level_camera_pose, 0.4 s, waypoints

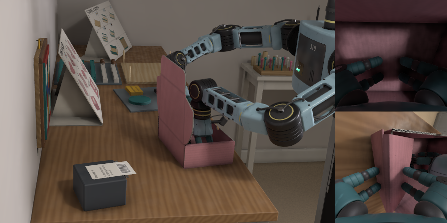R 88 611 1581, 18 83 -52, 27 -55 -79, 41, tips 19 -29 113, 19 29 113, -19 29 113, -19 -29 113. L 133 666 1446, 0 100 0, 33 0 -94, 29, tips 19 22 109, 19 -23 108, -19 -23 109, -19 23 109. Base. Camera 661, 2 34 94, 100 -6 0
R522653645518583448527445421041t500500500i500500500m500500500r500500500 L533666611500600500533500406029t500500500i500500500m500500500r500500500 B500500500

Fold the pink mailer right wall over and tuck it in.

R522659645513592462530460414036t500503497 L533668611500600500533500405033t500502503i500498503m500498503r500502503
